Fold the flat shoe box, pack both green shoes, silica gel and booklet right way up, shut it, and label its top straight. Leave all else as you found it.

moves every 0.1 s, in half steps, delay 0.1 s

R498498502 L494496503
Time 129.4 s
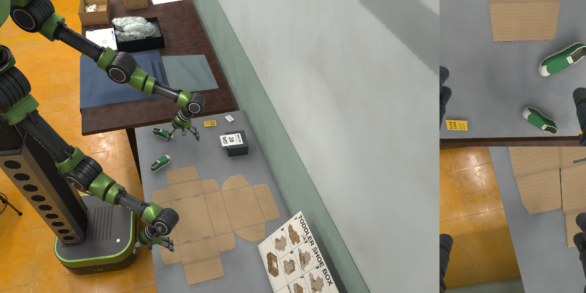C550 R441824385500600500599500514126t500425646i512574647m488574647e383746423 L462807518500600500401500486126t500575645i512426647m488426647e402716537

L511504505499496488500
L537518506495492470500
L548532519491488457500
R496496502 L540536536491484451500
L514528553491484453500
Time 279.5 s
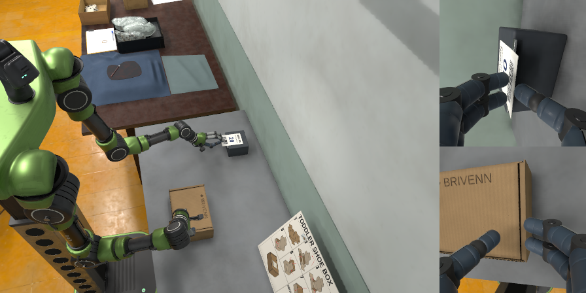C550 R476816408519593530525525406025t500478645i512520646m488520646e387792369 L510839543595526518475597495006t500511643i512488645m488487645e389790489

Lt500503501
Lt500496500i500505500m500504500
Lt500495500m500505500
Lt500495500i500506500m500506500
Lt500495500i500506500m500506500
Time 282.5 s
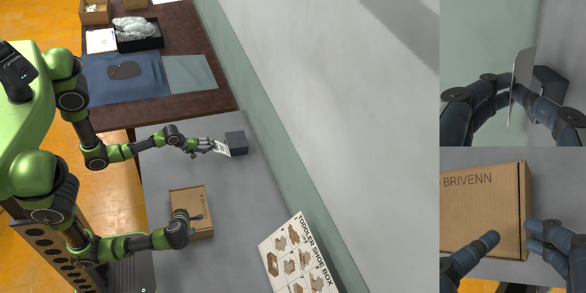C550 R476816408519593530525525407025t500478645i512520646m488520646e387792369 L499818513595526519475597495000t500505643i512494646m488494646e370792478

L448496375
L446498375
L446496375
L446496373
L446496373500502498500
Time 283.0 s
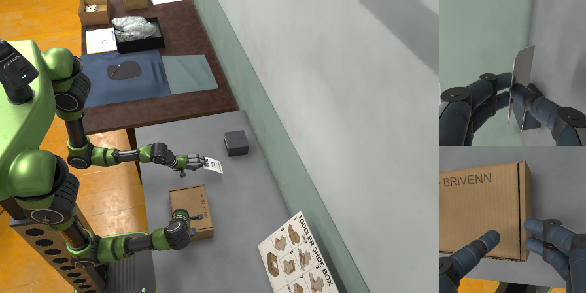C550 R476816408519593530525525407025t500478645i512520646m488520646e387792369 L489817489595525520475597495000t500505643i512494646m488494646e354791478

L446498373
L446498375t500476486i500523487m500523487
L446498375
L446498375
L448496373
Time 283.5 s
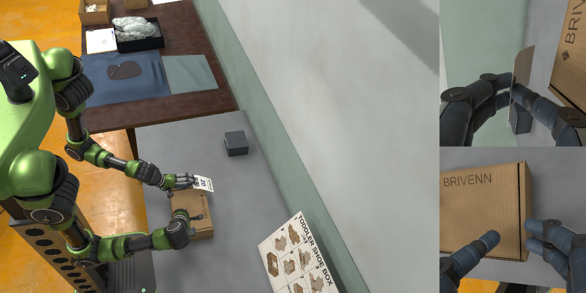C550 R476816408519593530525525407025t500478645i512520646m488520646e387792369 L476817459595525519476597495000t500505643i512494646m488494646e351789488

L448496373500500498500
L448496371
L456498394
L473498435
L487500473
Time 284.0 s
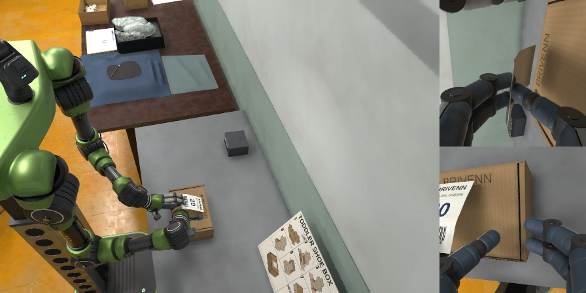C550 R476816408519593530525525407025t500478645i512520646m488520646e387792369 L466816434595523520477597495000t500505643i512494646m488494646e361791490

hold
hold
hold
hold
hold
R507506529490500505500 L498518500
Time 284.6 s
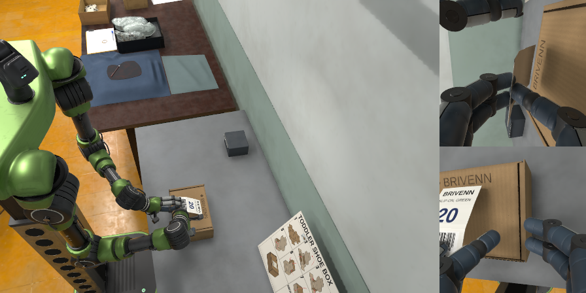C550 R476816408519593530525525407025t500478645i512520646m488520646e387792369 L465816432595524519477597495000t500505643i512494646m488494646e363791489

R515512561481500514500 L498536500500498498500
R522518586474502519500 L498544500500498502500
R524518592472502521500 L498540500499498508500
R524520594470502521500 L496532500496500519500
R524520590472502521500 L496524500493500529500
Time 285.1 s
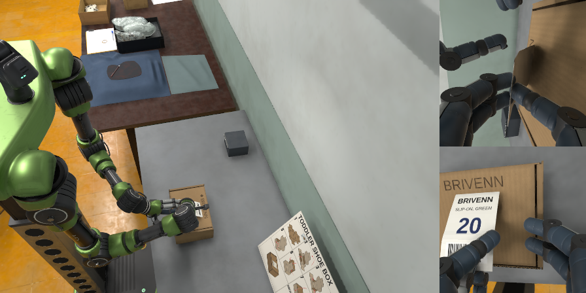C550 R480819419510598518523515404025t500478645i512520646m488520646e398792371 L465823432595525520476597495000t500505643i512494646m488494646e363791489

R519524580476502519500 L496518498492500537500
R515532567479502514500 L496514498490500541500
R509544543487502509500 L498512498490500541500
R504550522 L498510498490500541500
R499538506 L500510498490500541500t500477486i500524486m500524486
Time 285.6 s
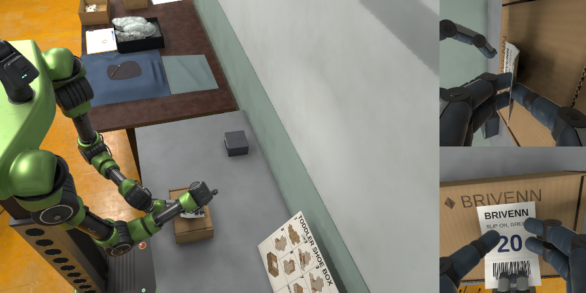C550 R484826435497600500520500402025t500478645i512520646m488520646e413789381 L465828432585549518452587490000t500505643i512494646m488494646e365792485

R498520500 L500508498492500539500
R498506498 L500506500495500529500
hold
L498500500499500506500
hold
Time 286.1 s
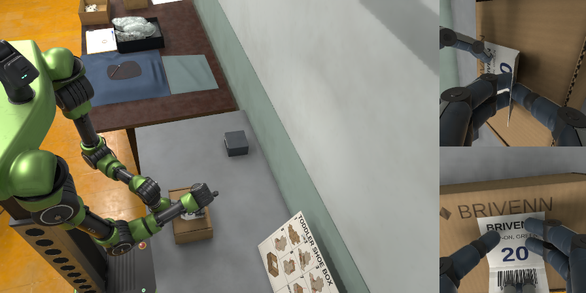C550 R484831436496600499520500402025t500478645i512520646m488520646e413789381 L465830431571569515433573486000t500505643i512494646m488494646e370792479

hold
hold
hold
hold
L496500500
hold
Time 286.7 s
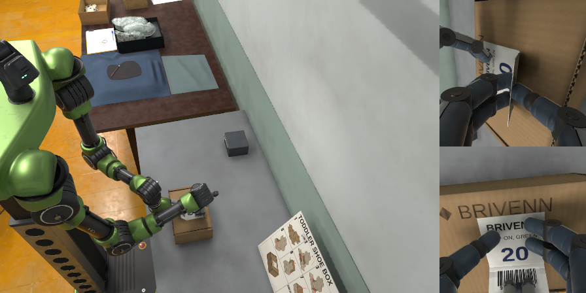C550 R484831436496600499520500402025t500478645i512520646m488520646e413789381 L465830431570570515432572485000t500505643i512494646m488494646e371792479

hold
hold
R498510500
R498518500
R496518500
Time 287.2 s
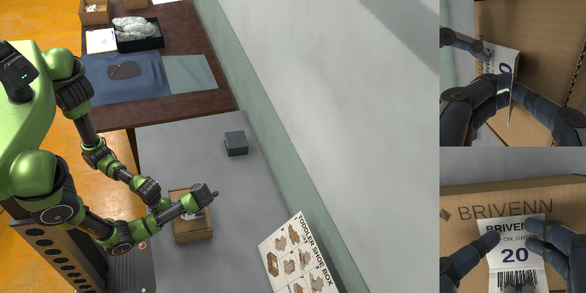C550 R484832436496600499520500402025t500478645i512520646m488520646e413789381 L464830431570569515432572485000t500505643i512494646m488494646e371792479

R494512499
R485512496i500501501
R475512495
R467512492t500499501 Lt500478487
R463512490i500502502
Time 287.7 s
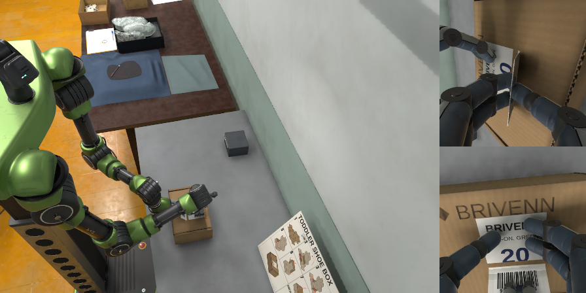C550 R483832436497600500520500402024t500479645i512520645m488520646e412789380 L464830432570570515432572485000t500505643i512494646m488494646e371792479

R461512490i500503502
R463512492i500504502
R471512493t500498501
Ri500505502
hold
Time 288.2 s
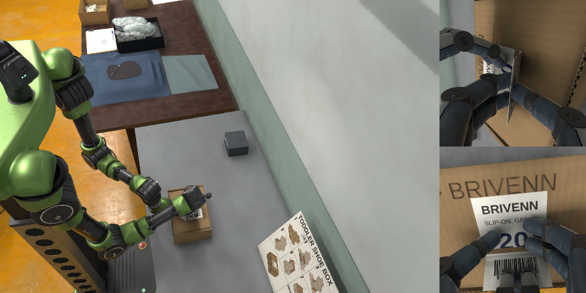C550 R477833434498600500520501402024t500479645i512519646m488520646e406790378 L464830432570570515432572485000t500505643i512495646m488495646e371792479

Rt500498501i500506503
hold
Ri500507503
Lt500488495i500513494m500513494
Rt500497501i500508503 Lt500499500i500501500m500501500
Lt500502500i500499500m500499500
Ri500509503 Lt500503500i500497500m500497500
Lt500504499i500496499m500496499
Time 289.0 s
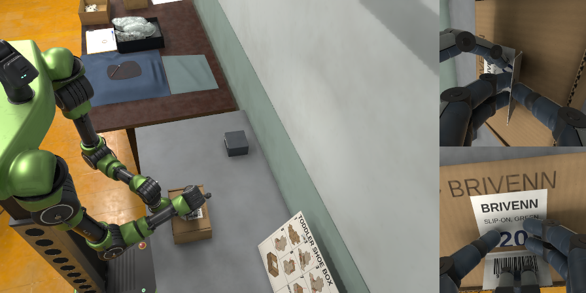C550 R477832434498600500520500402024t500478646i512519646m488520646e406790378 L464830432570570515432572485000t500507644i512493647m488493647e371792479

Lt500506500i500494500m500494500
Ri500510503 Lt500508501i500494500m500494500
Lt500508502
Rt500497500 L496496498t500508502
Ri500511503 L490492499t500506502
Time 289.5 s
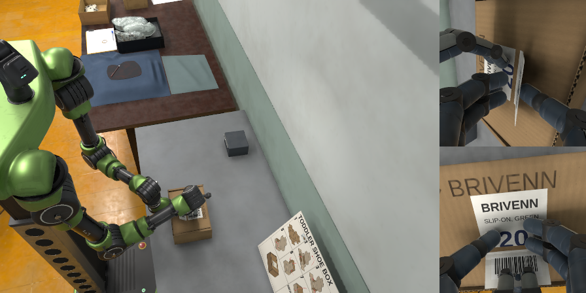C550 R477832434498600500520500402025t500478646i512519646m488520646e406790378 L464830431570569515432572485012t500515644i512486646m488486646e371792479

L481486496
L471478495
Ri500511503 L459470496t500510499i500489500m500489500
Rt500500501 L450462501t500514498i500486500m500486500
Rt500503499i500501501m500499500 L441454509t500512497
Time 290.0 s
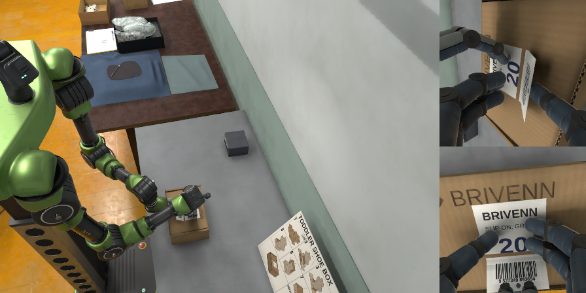C550 R476832434497600499520500402028t500476645i512521646m488520646e406791378 L460827431571569515432572485030t500528647i512482646m488481646e369792480

Rt500507498i500495499m500495499 L431448516t500506497
Rt500511497i500491498m500492498 L426446522t500501497
Rt500508498i500492498 L426444526t500497498
Rt500502500i500497500m500501501 L440452523t500494498
Rt500493503i500505502m500508503 L462470516t500494499
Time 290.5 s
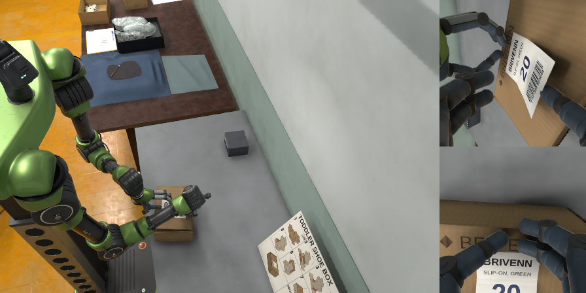C550 R476833434496600500520500402008t500487642i512514644m488511643e406790378 L447817435571569515433572485048t500537644i512472646m488472646e363791487

Rt500491503i500507502m500512504 L483486506t500494500
Rm500508502 Lt500495501
Rt500496501 Lt500496501
Lt500497501
Lt500498501
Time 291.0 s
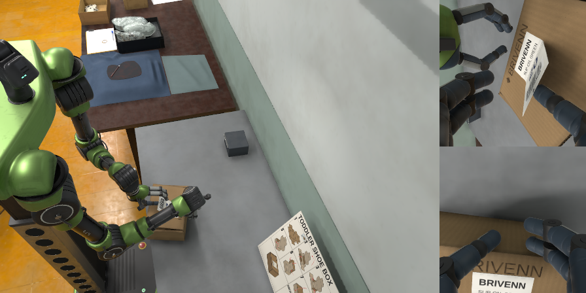C550 R476834434496600499520500402025t500478645i512520646m488521646e406791378 L444814436570569515432572485041t500530645i512472646m488472646e361791490

hold
R498494500 L498500500
R496474500
R488450501500504502500
R464448502499514506500
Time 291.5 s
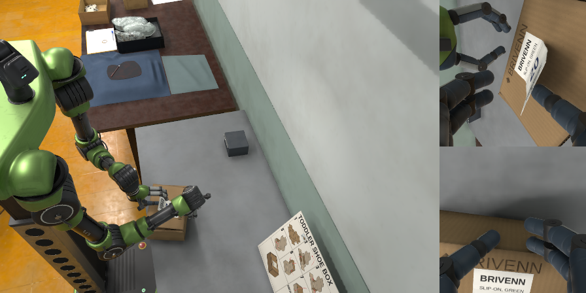C550 R476832434496600499520500402026t500478645i512521646m488521646e406791378 L444814436570570515432572485039t500529645i512472646m488472646e361791490

R436460503499526510500 Lt500501500
R416478503498534514500 L496502500
R412490504499534512500 L494504501
R432510503499526506500 L494506501
R456530503500514498500 L492510501
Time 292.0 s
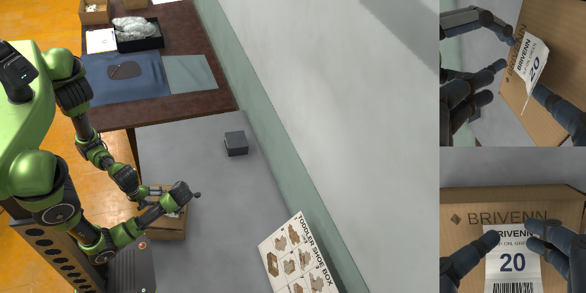C550 R462825435489599500500500400026t500478645i512521646m488521646e398792374 L444814436570570515432572485040t500530645i512472646m488472646e361791490

R478538500501506490500 L492518501t500501500
R488538501500502484500 L492524501
R494532499500500484500 L490526499
R496528498498500486500 L490524499
R498526498499500490500
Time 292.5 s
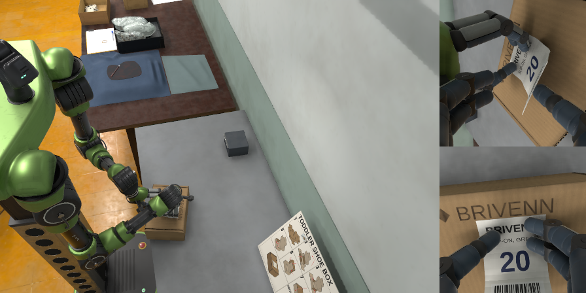C550 R458832435497600500496500400026t500478645i512520646m488522646e390792369 L442819436570569515432572485041t500530645i512472646m488472646e359790492

R498526498i500501501 L498508500
Rt500503499i500497500m500497499
R500526498t500508498i500494499m500494499 L502502500
Rt500513496i500490498m500490497
Rt500516494i500486497m500488496
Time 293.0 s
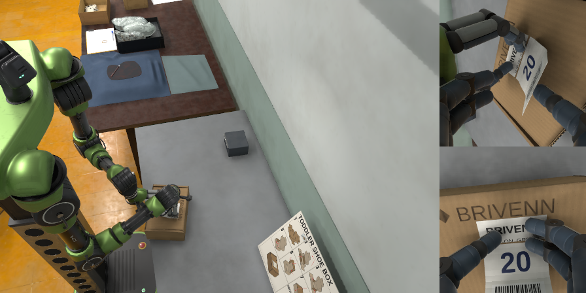C550 R458833435501600500496500400021t500481643i512520645m488519645e388792368 L441820436571569515432572486041t500530645i512472646m488472646e358790493

Rt500510496i500489498m500491497
Rt500501500i500494501m500497500 Lt500500501
Rt500493504i500504504m500504503 L496502500
Rt500490505i500507505m500506504 L488510501
Rt500489505i500508505m500507504 L482516502
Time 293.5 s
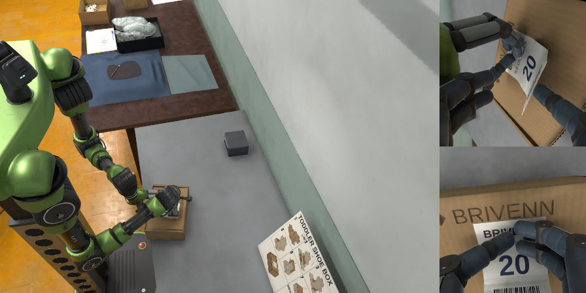C550 R458834435501600500496500400000t500493640i512510641m488510642e388792368 L441821436570569515432572486041t500530646i512472646m488472646e358790493

Rt500489505m500508504 L478518502
Rt500489504i500508504 L480514502
Rt500489504i500508504m500508503 L482510502t500499499
Ri500508504 L482506502
Ri500508504m500508503 L484504502t500499499
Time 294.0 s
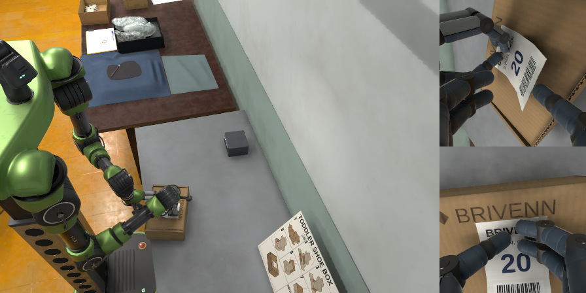C550 R458833435501600500496500400005t500489641i512512642m488512643e388792368 L437824437570569515432572485041t500530646i512472646m488472646e357789496

Rt500490504 L488502501
Ri500509504m500508503
Rt500490504
hold
hold
hold
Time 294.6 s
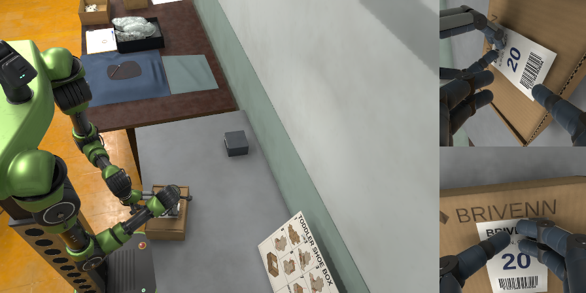C550 R458833436501600500496500400007t500489641i512512643m488513643e388792368 L434824437570569515432572485040t500529645i512472646m488472646e356789498

hold
L504502500
hold
hold
hold
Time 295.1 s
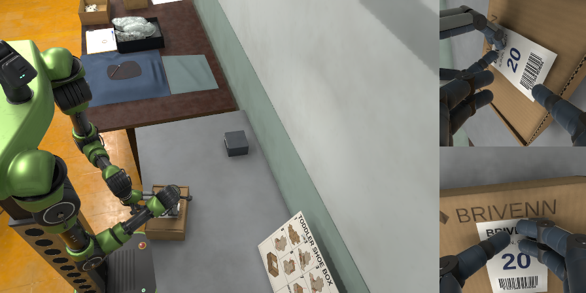C550 R458833436501600500496500400007t500489641i512512643m488513643e388792368 L435824437570569515432572485040t500529645i512472646m488472646e356789498

L470508499500508502500
L439518497499514506500
L417526497499520508500
L415532497499522510500
L430548500499524512500
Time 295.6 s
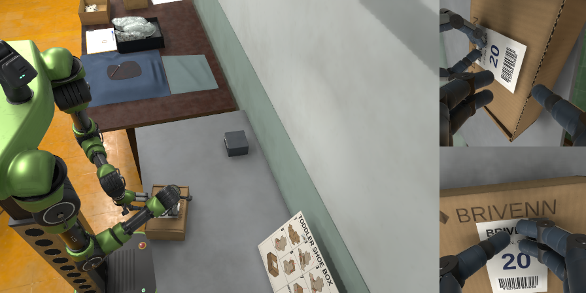C550 R458833436501600500496500400007t500489641i512512643m488513643e388792368 L425827436569571509429570491040t500529645i512472646m488472646e355787504

R498520496 L448562502498524516500
R491518495 L468570503498522516500
R485514494498500504500 L487568506500518516500
R473514493 L504556504500512514500
R465516496t500494503i500505503m500504502 L516542500499506512500
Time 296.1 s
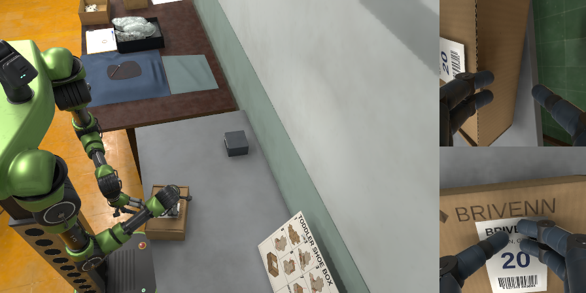C550 R457833435501600500496500400010t500487642i512513643m488515644e388792367 L416840436562578498422562502040t500529645i512472646m488472646e353784512

R459516496 L516524498
R456516499
R456516499500500504500
R458518501 Li500498501
R460518500501500506500
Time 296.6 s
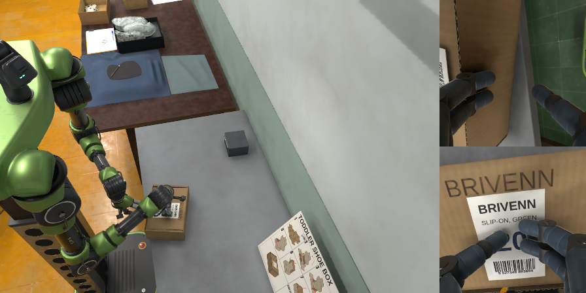C550 R450833435500600500495500400011t500486643i512515645m488514644e384792364 L418844436559581497419559503039t500529645i512473646m488472646e351785509

R458518499
R458518499t500493502i500506502m500505502 L502502500i500497501m500500501
R458516499
R460516498
R462516498 Li500497501
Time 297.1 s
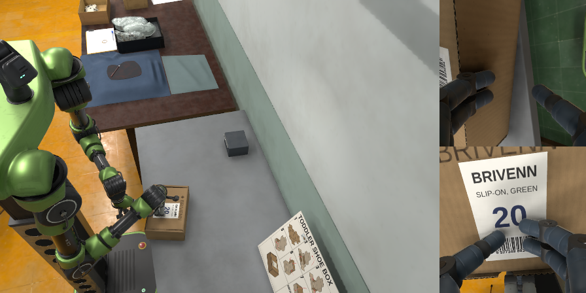C550 R442833436499600501495501400017t500483644i512515644m488518645e380791360 L418845436559581497419559504039t500529645i512473647m488472647e351785509

R472516497
hold
Li500497500
hold
Li500496500
hold
R496504496
R498482496498498504500
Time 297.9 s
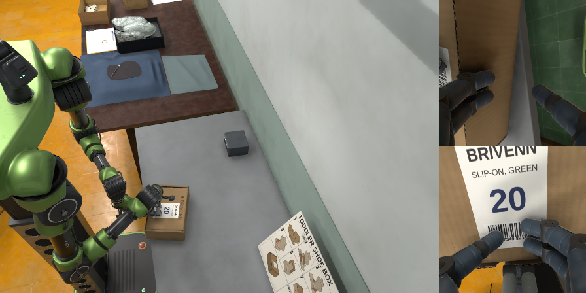C550 R439834436499600501495501400019t500482644i512516644m488518645e378791357 L418845436559581497419559504040t500529645i512473647m488472647e351785509

R502460486500498500500t500497501i500505502m500503501 L504506500501498494500
R510442465503498494500t500495501i500506501m500505501 L504512500500498480500
R513440432504498485500t500493501i500507501m500507501 L508514497499496474500
R516442404508498479500t500493500i500507500m500507500 L515510494500494478500
R518446385509498475500t500495500 L525504491501492488500i500501500
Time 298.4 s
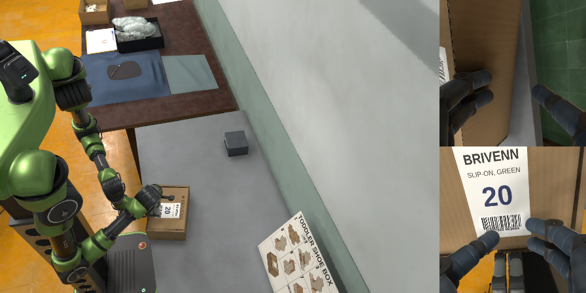C550 R440826431502600502497502400030t500476645i512523647m488523647e375790356 L419846436566575498425566503041t500529645i512470647m488472647e352784511

R518448375511498473500 L531502489500490496500
R520448373511498471500 L537500486500488498500i500501500
R520448373511498471500 L541500485500488500500i500501500
R517456398509500475500 L547500487500486500500
R509474439504500483500 L551500488500484500500
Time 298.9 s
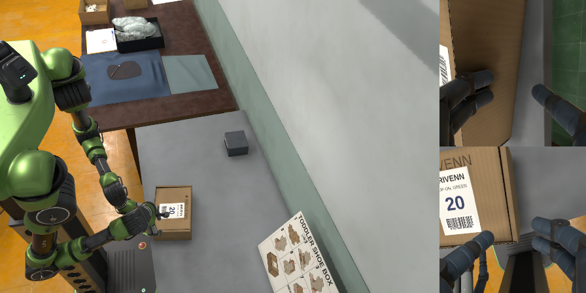C550 R444814405521597511499511401040t500471645i512528646m488528647e352784359 L426847434570572503428570497040t500529645i512472647m488472647e354786506

L551500488500484500500m500500499
R503498494 L553500488500484500500
L551500488500486500500
L545500491500486500500m500499500
L538500494500488500500
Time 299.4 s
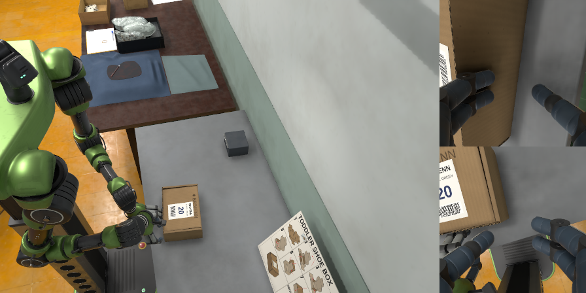C550 R446811397528595513500514401040t500471645i512528646m488528647e347782366 L435847432569572510429570490039t500529645i512473647m488473646e358790496

L534500496500490500500
L515496494500492500500i500498500
L485488492
L459474492
L448458502500500498500i500499500
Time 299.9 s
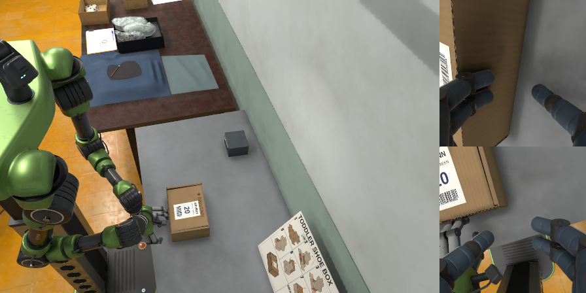C550 R446811397528595513500513401040t500471645i512528646m488528647e347782366 L442846430568572515430570484040t500529645i512472647m488472646e361791491

R498500500 L449440514502500496500i500501500
L454426525501500494500i500501500
L466434524
L480458516
L493482507
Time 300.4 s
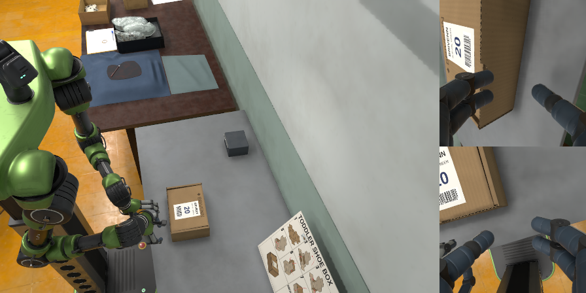C550 R446811397528595513500513401040t500471645i512528646m488528647e347782366 L432835432570570516432571484040t500529645i512472647m488472646e358789499

hold
hold
hold
hold
hold
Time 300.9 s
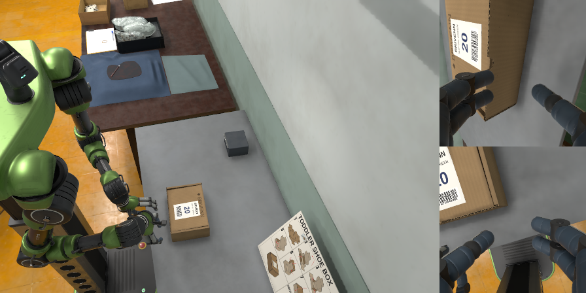C550 R446811397528595513500513401040t500471645i512528646m488528647e347782366 L431832434570570516432572484040t500529645i512472647m488472646e358789500

L498500500
hold
hold
L498500500
hold
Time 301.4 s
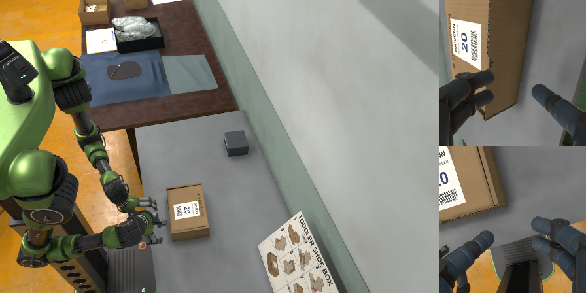C550 R446811397528595513500513401040t500471645i512528646m488528647e347782366 L431832434570570516432572484040t500529645i512472647m488472646e358789500

done
